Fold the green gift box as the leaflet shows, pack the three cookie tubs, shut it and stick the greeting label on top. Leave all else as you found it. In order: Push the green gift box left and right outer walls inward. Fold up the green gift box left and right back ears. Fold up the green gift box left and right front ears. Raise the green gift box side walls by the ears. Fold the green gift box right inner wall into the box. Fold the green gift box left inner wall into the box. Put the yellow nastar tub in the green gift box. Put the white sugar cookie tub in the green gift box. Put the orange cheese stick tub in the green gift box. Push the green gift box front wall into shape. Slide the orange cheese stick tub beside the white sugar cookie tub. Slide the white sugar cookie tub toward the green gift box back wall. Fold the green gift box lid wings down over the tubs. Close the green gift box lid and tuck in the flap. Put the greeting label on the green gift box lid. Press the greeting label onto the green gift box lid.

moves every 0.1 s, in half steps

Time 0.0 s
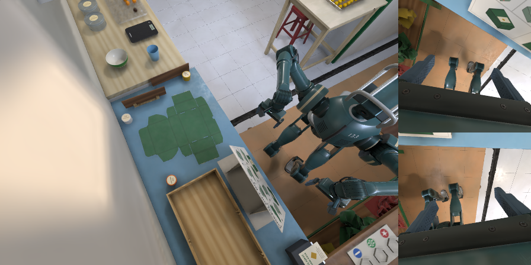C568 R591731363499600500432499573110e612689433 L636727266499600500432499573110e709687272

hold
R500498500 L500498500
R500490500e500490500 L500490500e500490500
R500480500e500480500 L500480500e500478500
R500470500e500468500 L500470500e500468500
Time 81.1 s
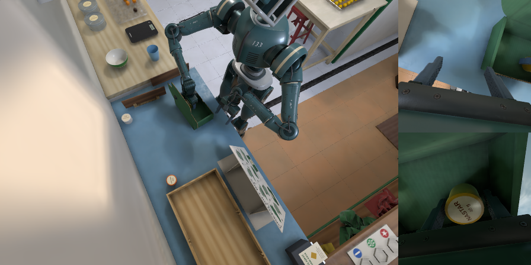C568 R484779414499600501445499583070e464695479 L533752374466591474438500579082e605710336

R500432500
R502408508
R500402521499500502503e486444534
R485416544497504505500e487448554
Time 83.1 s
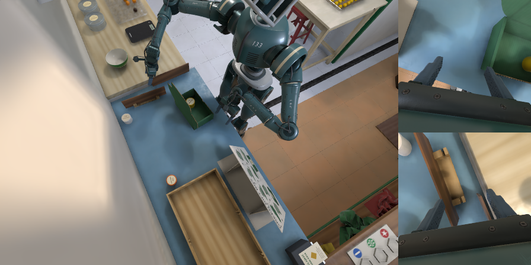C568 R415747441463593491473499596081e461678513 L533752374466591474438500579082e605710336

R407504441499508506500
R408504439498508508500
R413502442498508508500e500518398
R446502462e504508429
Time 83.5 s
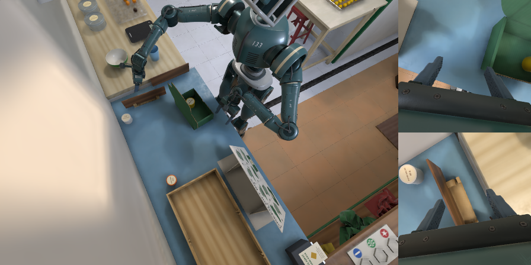C568 R395747429459591493479499598081e460682493 L533751374466591474438500579082e605710336

R480500482
hold
hold
hold
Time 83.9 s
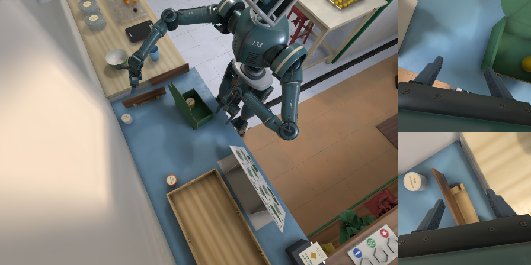C568 R393747427458591493480499598081e460682490 L533751374466591474438500579082e605710336

hold
B503498505
R500500500 B513492518
B527485537
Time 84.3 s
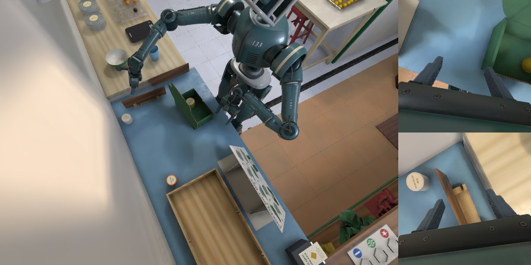C568 R392747424458590492478499597081e458682487 L533751373467590473437500578082e606710337

B538480552
B542478557
B539480553
B529485540
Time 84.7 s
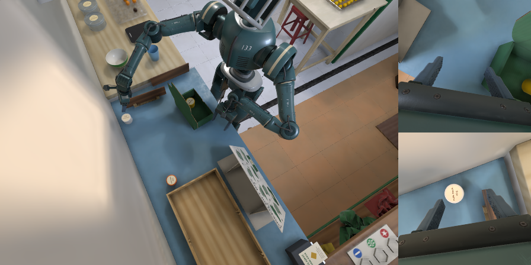C568 R381748391460591486463499593081e437682464 L528752362471591469426500567082e606710338

B515492520
hold
hold
hold
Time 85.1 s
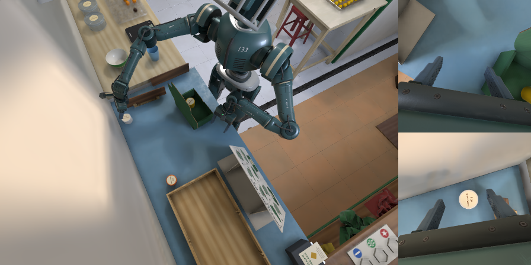C568 R380747383461591484460499592081e433682458 L528751359472591468424500564082e606710338

hold
hold
hold
hold
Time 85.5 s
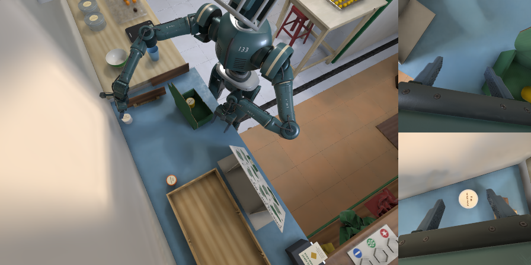C568 R380747383461591484460499592081e433682458 L528751359472591468424500564082e607710338

R500532500
R500564500498500499500
R502584501
R500574500
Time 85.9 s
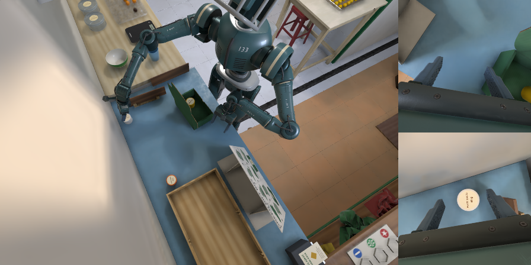C568 R380758383461591484460499592081e434688456 L528752359473591468424500564082e607710338

R500548500
hold
hold
hold
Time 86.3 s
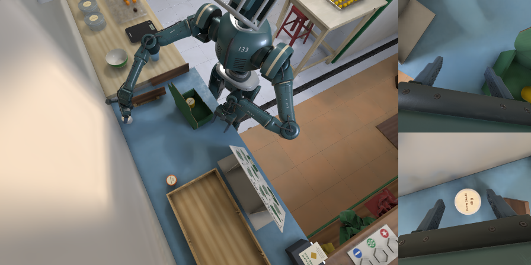C568 R380764383461591483460499592081e435691455 L528751359472591468424500564082e607710338

hold
R497500503498510499500
R495504506500518500500
R493530502500514500500
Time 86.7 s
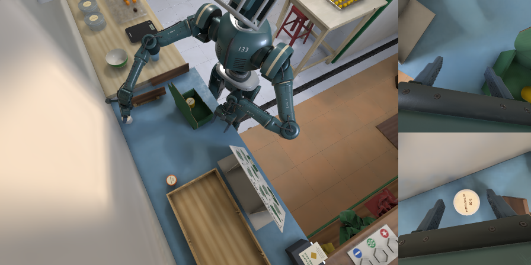C568 R379765384460591486467500594081e435692454 L528751359472591468424500564082e607710338

R494556498
R494572498
R496568499
R500544500
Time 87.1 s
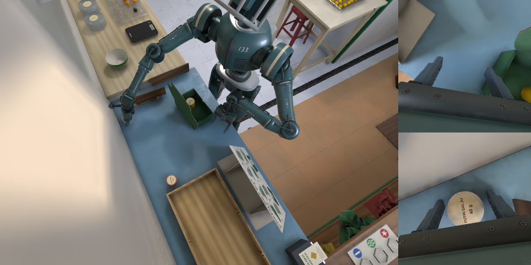C568 R378778383460591487468500595081e440700448 L528751359473591468424500564082e607710338

R500516500
hold
R500500500500500500495
hold
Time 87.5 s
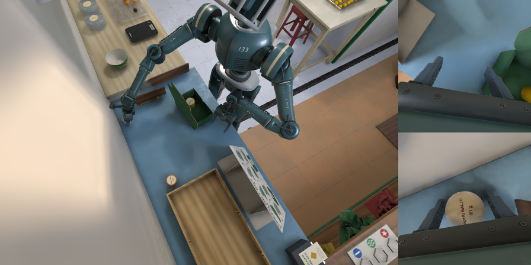C568 R378779383460591486468500595076e441702447 L528751359472591468424500564082e607710338

hold
hold
R500500500500500500477
hold
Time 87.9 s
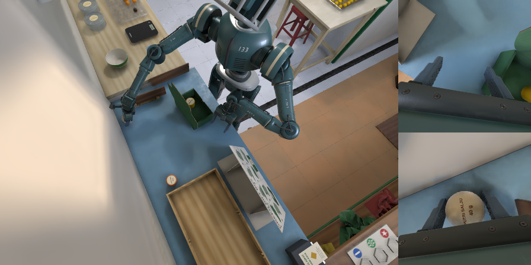C568 R378779383460591487468500595063e441702447 L528751359472591468424500564082e607710338

hold
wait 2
R500500500500500500494
R500492500
R500456500e480464514
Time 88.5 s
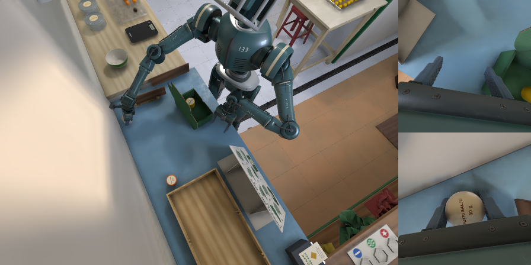C568 R378778383460591487468500595057e441702447 L528752359473591468424500564082e607710338

R497422500
R499436502
R502474501
hold
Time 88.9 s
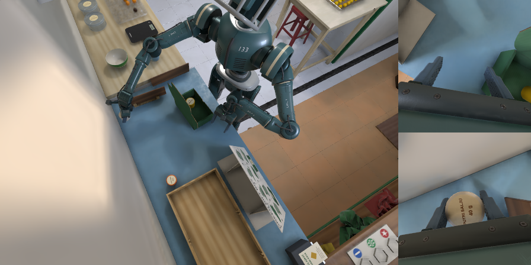C568 R378768383460591486468500595057e437694451 L528752359472591468424500564082e607710338

hold
R506458502 L502456491503480500500
R512416507 L503414481504460498500e456472484
R516394519 L502392479505452497500e444440474
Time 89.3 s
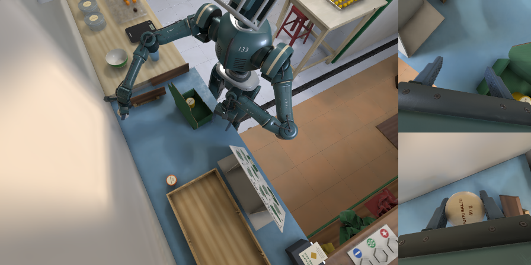C568 R380757384460591486468500595057e435689455 L528740357479591465413499550082e603707336

R524406533 L501394477505452497500e446414471
R535430555500494500500 L501392477507452498500e457396474
R545454574500488500500 L504392477507450498500e469390481
R550472589501484498500 L513398469505448497500
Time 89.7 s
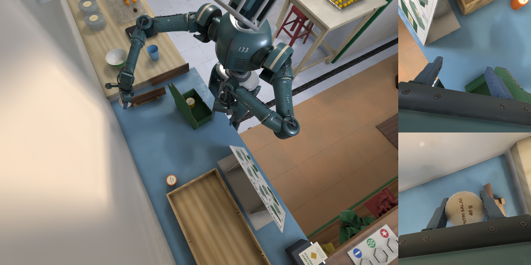C568 R387744396460590484463500593057e430679473 L529718352493593464401499517082e594688331

R552480591501484498500 L525410455505448497500
R553484592501486498500e505488612 L541438435504450498500e553396505
R555484590501486498500e515490609 L556462419501454498500e585394511
R555484593500486500500e523498609 L566480412500456500500e590428518
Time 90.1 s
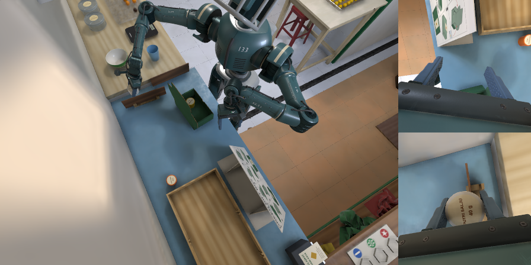C568 R398740415462590480453500588057e431676496 L538706338507594467402500481082e602669332

R553486592500486500500 L568490413500460500500e578464519
R552488594501484498500 L568494411498460499500e565488516
R553486592501484498500 L568494411498462499500e557502514
R553486592501486498500 L568496411498462499500
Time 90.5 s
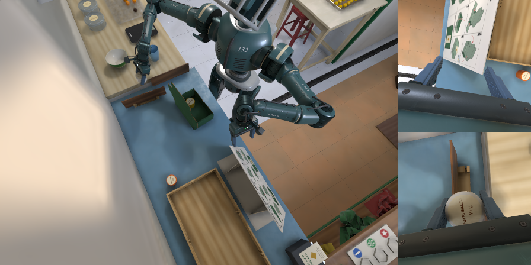C568 R409738434465590476444500583057e439678518 L552705320516594470411500454082e617665335

R553484592501486498500 L564494418497464500500
R553486592500486497500 L541498448498476499500
R550486587500486497500
R532492555500490500500
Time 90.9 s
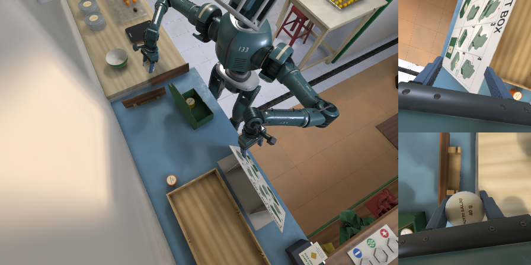C568 R420735452468591473436500577057e454683538 L559704311520594472418501442082e621667336

R513498522
hold
hold
hold
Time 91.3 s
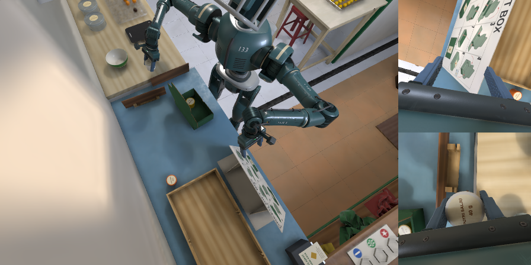C568 R420735453467590472435500576057e457683541 L559704311520594472418500442082e621666336

hold
R499500502 L500498500
hold
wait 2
B500500497
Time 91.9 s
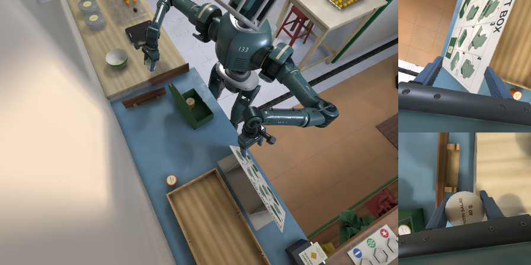C568 R420735453467590472435500576057e457683541 L559704311520594472418500442082e621666336

B500500489
B500500476
B500500463
B499500451
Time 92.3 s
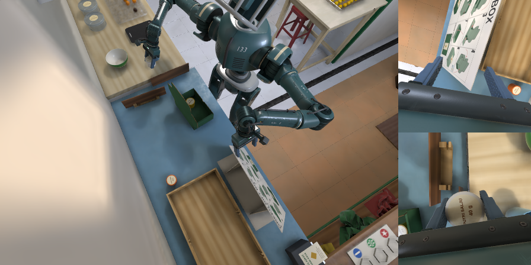C568 R421735462466590475440500580057e463683547 L550704311518594471415500448082e614666333

B499500441
B500500433
B500500427
R500500500 B500500423
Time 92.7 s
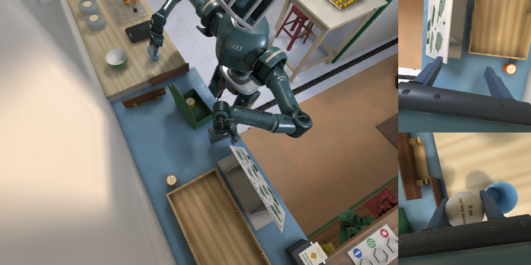C568 R424735488462590481456500590057e482683564 L524704315513594468407501464082e590666325

B500500420
B500500420
B500500422
B500500427
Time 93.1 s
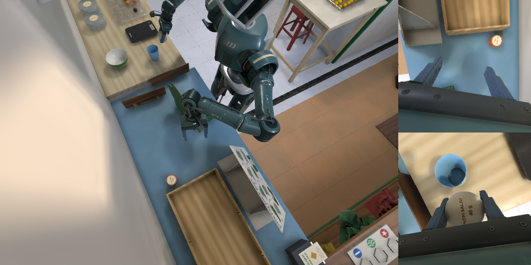C568 R436735518458590490478500597057e509683578 L493704327505594466401501487082e560666321

B500500434
B500500442
B500500453
B500500464
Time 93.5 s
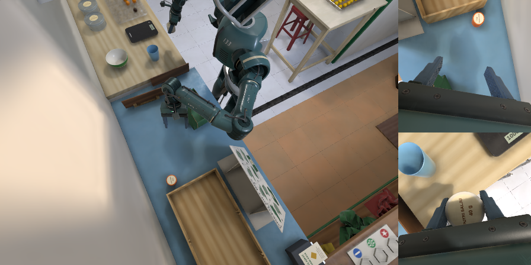C568 R448735538457590498495500600057e531683585 L472704341499594465400501504082e537666323

B500500477
B500500489
hold
hold
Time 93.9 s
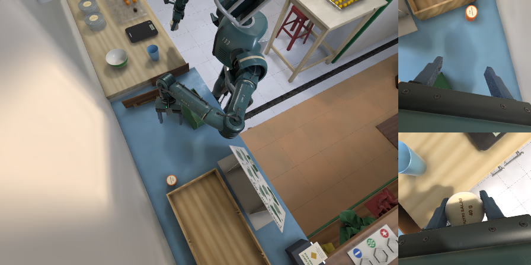C568 R452735543457590500499500600057e537683586 L467704345498594465400501508082e531666324

L494520460500488500500
L488538422500476500500
L487550402500472500500
L487548402500472500500
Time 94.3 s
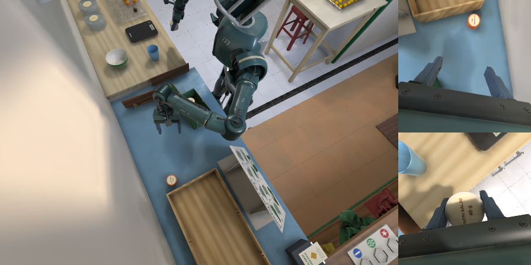C568 R452735543457590500499500600057e537683586 L465710332502594466400500495082e533670323

L489548404500470500500
L487548404500470500500
L487550404498472502500e486506504
L486554406498472502500e480506506
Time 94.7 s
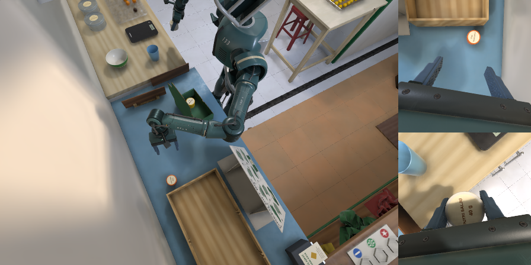C568 R452735543457590500499500600057e537684586 L463720312510594467404501474082e532673323

L488562414498476502500e478520506
L492574426500480500500e474526508
L496590440e478532506
L498596454e486534506
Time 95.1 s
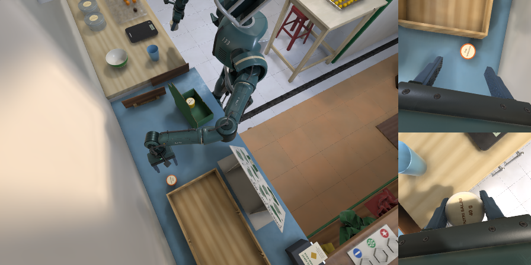C568 R452735543457590500499500600057e537683586 L461735296514594469408501460082e527677324

L502602464e486534506
L504606468
L502606470
L504600472
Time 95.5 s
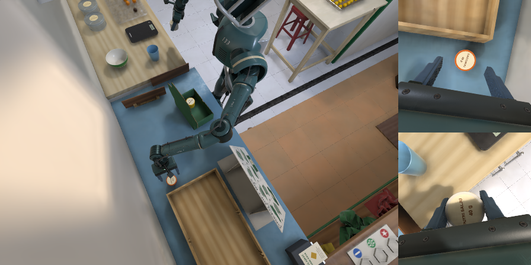C568 R452735543457590500499500600057e537683586 L461757289514594469408501460082e523686326

L502562482
hold
L500500500
hold
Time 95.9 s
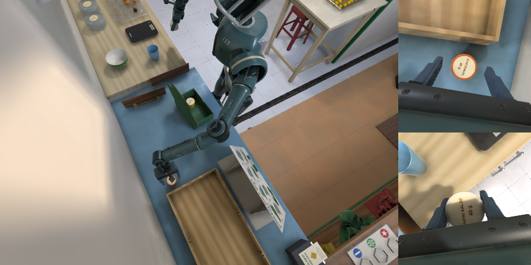C568 R452735543457590500499500600057e537683586 L462765286514594469408500460082e521689328

hold
hold
L498500500
L496500500
hold
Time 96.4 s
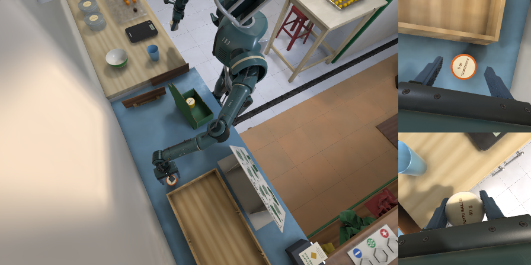C568 R452735543457590500499500600057e537683586 L461765286513594469408500460082e521690328

hold
hold
L500530498
L500560496500500500497
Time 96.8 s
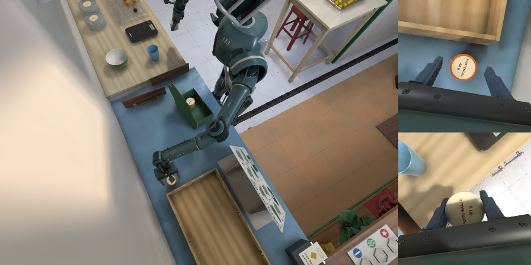C568 R452735543457590500499500600057e537683586 L461769286514594469408500460082e520691329

L500576496
L500570498
L500544500
L500516500
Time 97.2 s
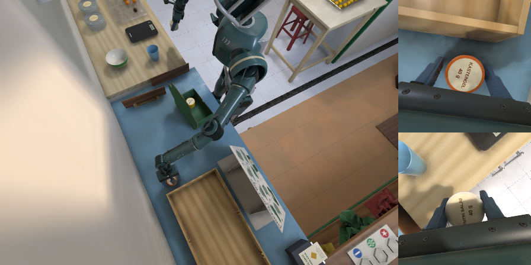C568 R452735543457590500499500600057e537683586 L461780286514594469408500460079e516699333

hold
L502500500500500500497
hold
hold
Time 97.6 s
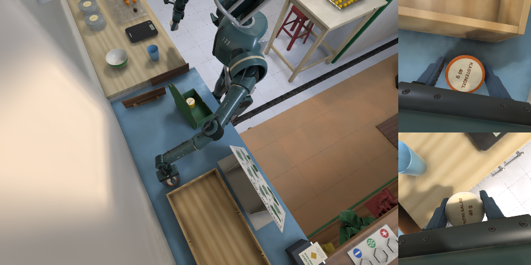C568 R452735543457590500499500600057e537683586 L461780286513594469408500460076e516699333

L500500500500500500477
hold
hold
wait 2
L500500500500500500494
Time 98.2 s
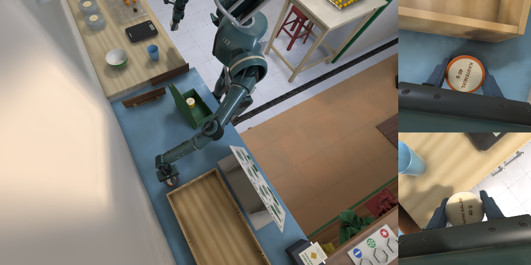C568 R452735543457590500499500600057e537683586 L461780286513594469408500460058e516699333

L500492500
L498456498e510468484
L498422498
L500436500
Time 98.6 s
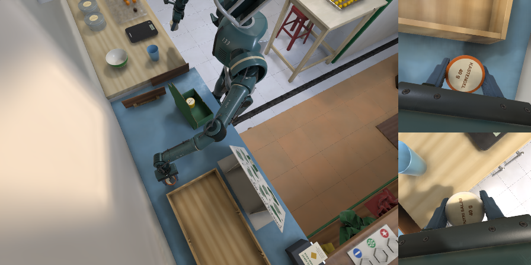C568 R452735543457590500499500600057e537683586 L461770285513594468408500460057e518693330

L502474500
hold
hold
L498456514
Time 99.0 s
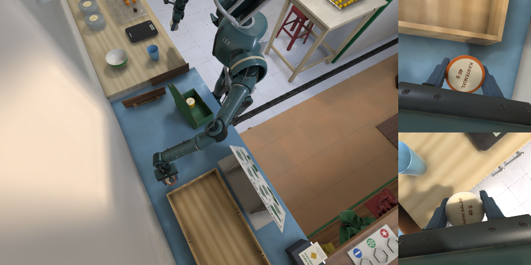C568 R452735543457590500499500600057e537683586 L461768286514594469408500460057e519692329

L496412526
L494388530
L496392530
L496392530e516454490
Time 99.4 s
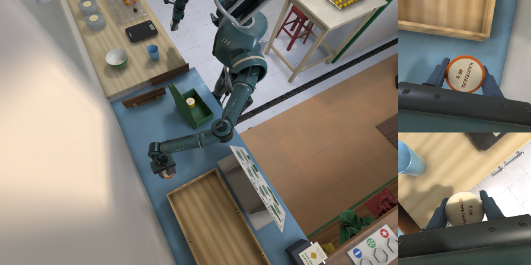C568 R452735543457590500499500600057e537683586 L460746292513594469408500461057e525683326

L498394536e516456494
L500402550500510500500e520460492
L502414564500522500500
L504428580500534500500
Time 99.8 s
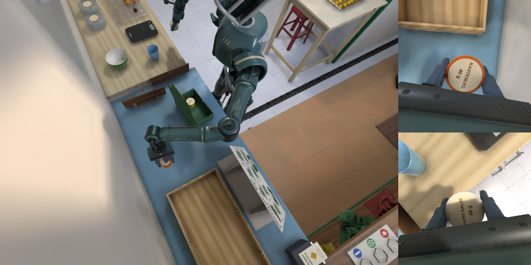C568 R452735543457590500499500600057e537683586 L460727303509594467405499470058e530675324

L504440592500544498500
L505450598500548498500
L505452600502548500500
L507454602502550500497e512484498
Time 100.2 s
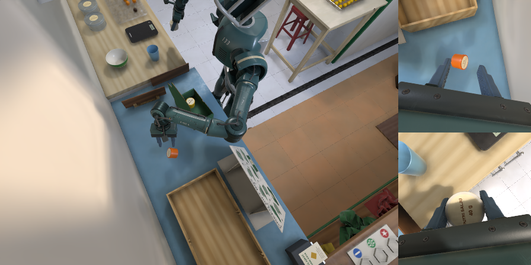C568 R452735543457590500499500600057e537683586 L462716323498594465400499504052e535672322

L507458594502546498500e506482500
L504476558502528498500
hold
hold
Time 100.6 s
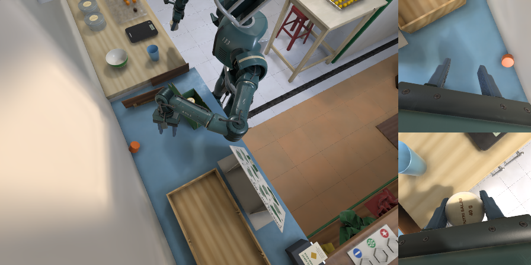C568 R452735543457590500499500600057e537683586 L463712333493594467402500521053e535670322

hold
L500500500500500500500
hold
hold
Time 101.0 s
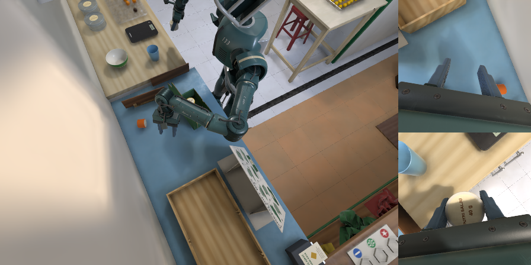C568 R452735543457590500499500600057e537683586 L462712333493594467402500521053e535670322

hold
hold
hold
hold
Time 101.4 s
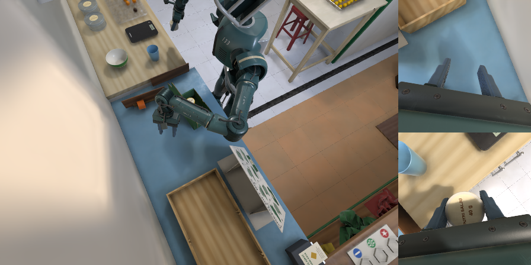C568 R452735543457590500499500600057e537683586 L462712333493594467402500521053e535670322

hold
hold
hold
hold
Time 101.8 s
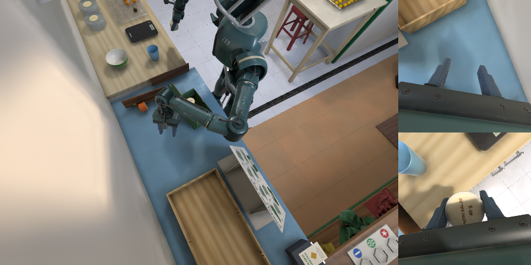C568 R452735543457590500499500600057e537683586 L462712333493594467402500521053e535670322

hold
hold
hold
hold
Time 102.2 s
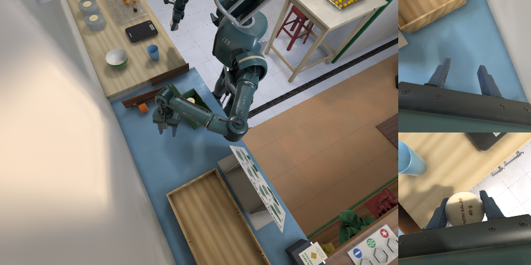C568 R452735543457590500499500600057e537683586 L462712333493594467402500521053e535670322

hold
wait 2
B500500498
B500500494
B500500490
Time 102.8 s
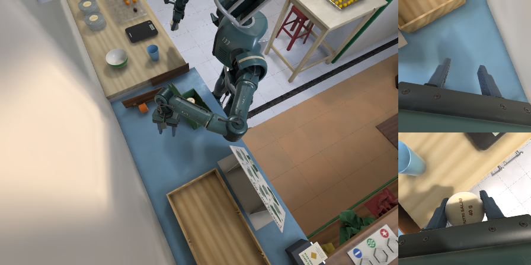C568 R453735543457590500500500600057e537683586 L462712334493594467402500521053e534670322

B500500487
B500500486
B500500484
B500500484
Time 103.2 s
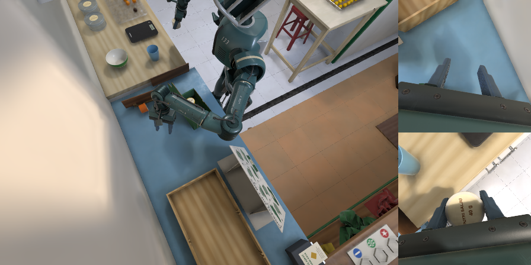C568 R456735548457590502504500600057e543683587 L457712338491594467403500525053e529670324

B500500483
B500500484
B500500486
B500500489
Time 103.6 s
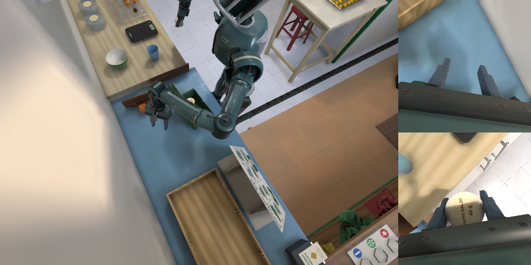C568 R461735552457590504508500600057e549683588 L452712343490594468405500530053e523670325

B500500492
B500500495
hold
hold
